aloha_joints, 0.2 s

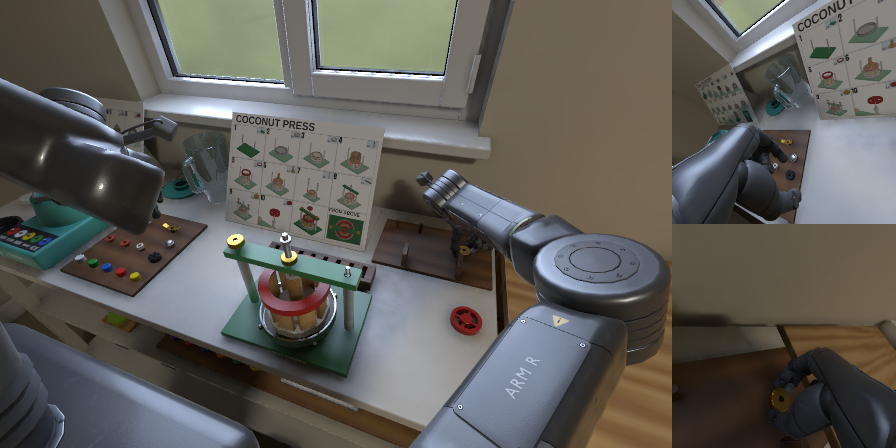R joints 117 32 -118 70 -111 73 -87, 703 -310 766, 0 0 -100, 65 -76 0, 25, tips 15 25 125, 24 64 126, 6 64 126, -10 40 66, -22 39 60. L joints 148 61 -103 129 85 -105 100, 437 282 954, 0 0 -100, -77 -63 0, 23, tips 15 -21 124, 15 -73 126, 7 -44 74, -10 -40 66, -22 -39 59. Torso joints 127. Base. Camera 112 -221 1288, 71 29 -64, 35 -94 -4
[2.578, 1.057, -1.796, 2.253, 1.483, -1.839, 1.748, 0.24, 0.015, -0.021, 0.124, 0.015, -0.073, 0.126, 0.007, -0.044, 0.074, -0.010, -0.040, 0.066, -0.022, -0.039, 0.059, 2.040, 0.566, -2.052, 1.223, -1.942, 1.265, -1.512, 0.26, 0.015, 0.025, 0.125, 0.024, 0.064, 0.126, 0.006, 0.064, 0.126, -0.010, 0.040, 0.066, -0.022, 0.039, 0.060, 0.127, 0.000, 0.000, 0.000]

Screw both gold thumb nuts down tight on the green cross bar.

[2.603, 0.865, -1.890, 2.145, 1.595, -1.937, 2.122, 0.24, 0.015, -0.021, 0.124, 0.015, -0.073, 0.125, 0.007, -0.044, 0.073, -0.010, -0.040, 0.066, -0.021, -0.038, 0.058, 2.043, 0.568, -2.052, 1.227, -1.941, 1.267, -1.512, 0.10, 0.016, 0.036, 0.122, 0.023, 0.058, 0.124, 0.006, 0.060, 0.124, -0.010, 0.040, 0.064, -0.021, 0.039, 0.058, 0.126, 0.000, 0.000, 0.000]
